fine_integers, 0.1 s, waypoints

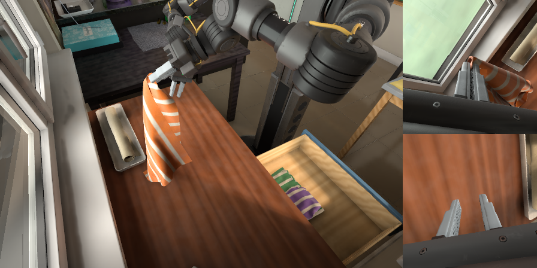R 465 -203 910, 47 16 -87, 88 -3 47, 31. L 636 96 1246, 82 -28 -51, -58 -36 -73, 2. Camera 783 602 1606, -32 -57 -76, -86 51 -1
46526,-20334,91046,19975,20116,6683,3086,63628,9625,124591,-19284,15409,-13283,245

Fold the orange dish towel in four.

46566,-20243,91082,19906,20069,6792,3086,62819,8256,126591,-16710,17174,-12847,0
